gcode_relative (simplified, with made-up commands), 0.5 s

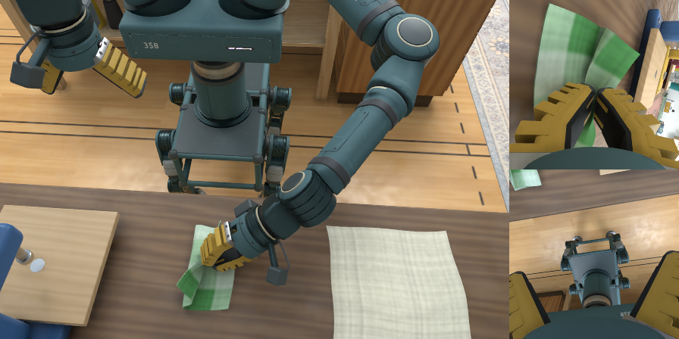R 532 -65 277, 0 0 -100, 0 -100 0, 87. L 685 100 39, 33 -76 -56, 3 -59 81, 0. Camera 909 204 671, -54 -7 -84, -8 100 -3

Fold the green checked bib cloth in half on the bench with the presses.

T2 G91 G1 X-0.9 Y3.6 Z-2.8 A1.9 B0.1 C0.0 S0.2
